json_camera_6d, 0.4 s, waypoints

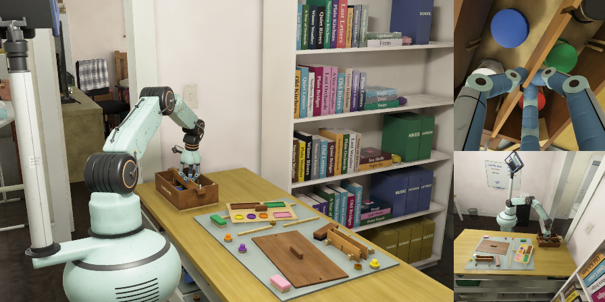R -165 126 2049, -10 91 40, 88 -10 46, 1, tips 0 -10 146, 6 5 145, -5 5 145. Base. Camera 1586, -1 -96 -28
{"arm": {"position": [-0.165, 0.126, 2.049], "rotation": [-0.466, -0.395, 0.792, 0.879, -0.104, 0.465], "gripper": 0.001, "thumb": [0.000, -0.010, 0.146], "index": [0.006, 0.005, 0.145], "middle": [-0.005, 0.005, 0.145]}, "base": [0.000, 0.000, 0.000]}

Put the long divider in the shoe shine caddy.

{"arm": {"position": [-0.165, 0.170, 2.062], "rotation": [-0.466, -0.395, 0.792, 0.879, -0.104, 0.465], "gripper": 0.014, "thumb": [0.000, 0.010, 0.133], "index": [-0.016, -0.009, 0.127], "middle": [0.016, -0.009, 0.127]}, "base": [0.000, 0.000, 0.000]}
